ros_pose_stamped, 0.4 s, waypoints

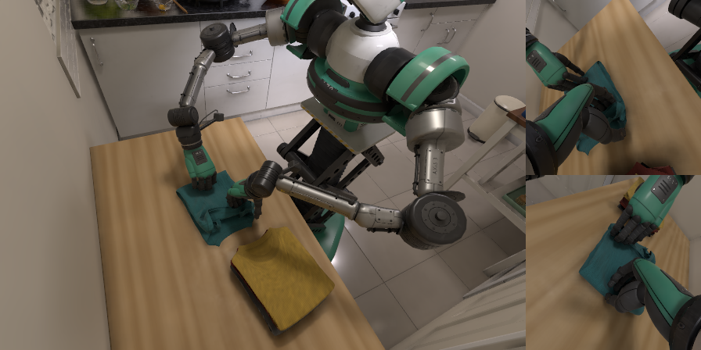R 478 -78 800, 0 -16 -99, -2 99 -16, 11, tips 15 34 124, 21 60 125, 4 60 125, -13 57 122, -27 58 109. L 416 87 813, 0 21 -98, -4 98 21, 54, tips 15 -13 125, 21 -81 126, 4 -83 126, -12 -81 122, -27 -83 109. Base. Camera 687 429 1485, -43 -49 -76, -83 55 11
right_pose: {position: {x: 0.4778, y: -0.0782, z: 0.8004}, orientation: {x: 0.012, y: -0.997, z: 0.078, w: 0.003}}
right_gripper: {position: 0.0110}
right_thumb: {thumb_x: 0.0154, thumb_y: 0.0341, thumb_z: 0.1237}
right_index: {index_x: 0.0206, index_y: 0.0600, index_z: 0.1247}
right_middle: {middle_x: 0.0041, middle_y: 0.0601, middle_z: 0.1247}
right_ring: {ring_x: -0.0127, ring_y: 0.0569, ring_z: 0.1220}
right_little: {little_x: -0.0273, little_y: 0.0576, little_z: 0.1092}
left_pose: {position: {x: 0.4158, y: 0.0872, z: 0.8132}, orientation: {x: -0.021, y: 0.994, z: 0.106, w: 0.002}}
left_gripper: {position: 0.0545}
left_thumb: {thumb_x: 0.0150, thumb_y: -0.0129, thumb_z: 0.1248}
left_index: {index_x: 0.0211, index_y: -0.0814, index_z: 0.1256}
left_middle: {middle_x: 0.0038, middle_y: -0.0834, middle_z: 0.1256}
left_ring: {ring_x: -0.0124, ring_y: -0.0811, ring_z: 0.1217}
left_little: {little_x: -0.0270, little_y: -0.0833, little_z: 0.1093}
base: {forward: 0.0000, left: 0.0000, turn_left: 0.000}

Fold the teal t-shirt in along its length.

right_pose: {position: {x: 0.4781, y: -0.0791, z: 0.7985}, orientation: {x: 0.012, y: -0.997, z: 0.080, w: 0.005}}
right_gripper: {position: 0.0118}
right_thumb: {thumb_x: 0.0156, thumb_y: 0.0349, thumb_z: 0.1238}
right_index: {index_x: 0.0206, index_y: 0.0614, index_z: 0.1252}
right_middle: {middle_x: 0.0041, middle_y: 0.0601, middle_z: 0.1238}
right_ring: {ring_x: -0.0126, ring_y: 0.0562, ring_z: 0.1219}
right_little: {little_x: -0.0272, little_y: 0.0576, little_z: 0.1092}
left_pose: {position: {x: 0.4146, y: 0.0962, z: 0.8109}, orientation: {x: -0.021, y: 0.994, z: 0.107, w: 0.001}}
left_gripper: {position: 0.0422}
left_thumb: {thumb_x: 0.0151, thumb_y: -0.0176, thumb_z: 0.1248}
left_index: {index_x: 0.0210, index_y: -0.0740, index_z: 0.1256}
left_middle: {middle_x: 0.0039, middle_y: -0.0752, middle_z: 0.1256}
left_ring: {ring_x: -0.0125, ring_y: -0.0746, ring_z: 0.1217}
left_little: {little_x: -0.0271, little_y: -0.0778, little_z: 0.1091}
base: {forward: 0.0001, left: 0.0002, turn_left: 0.000}
